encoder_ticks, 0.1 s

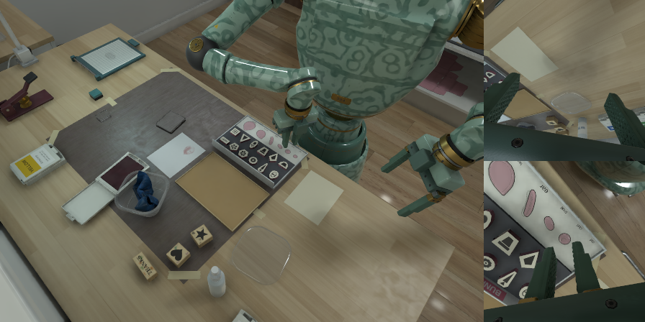R joints 68 30 -85 125 101 -119 86, 343 -83 51, 1 0 -100, -73 69 -1, 20. L joints 81 61 -71 122 108 -85 24, 467 196 177, 21 -36 -91, 86 50 0, 100. Torso joints 271. Base. Camera 951 60 753, -54 -26 -80, -46 89 2
2827,2386,1080,3474,3193,694,3031,20,2968,2746,1235,3442,3273,1080,2322,100,271,0,0,2048

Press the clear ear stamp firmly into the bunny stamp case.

2829,2387,1080,3475,3197,693,3032,20,2968,2745,1235,3442,3273,1080,2322,100,271,0,0,2048
